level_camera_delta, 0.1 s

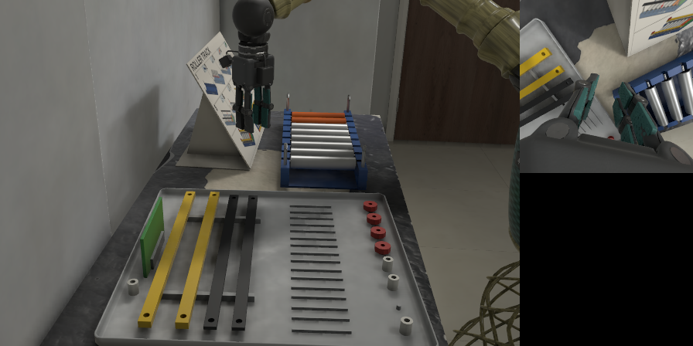R -12 413 1206, 0 100 1, 75 -1 66, 36. Base. Camera 1335, 0 41 91, 100 -1 0

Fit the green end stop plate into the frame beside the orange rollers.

R472500453499513501500 B500500500
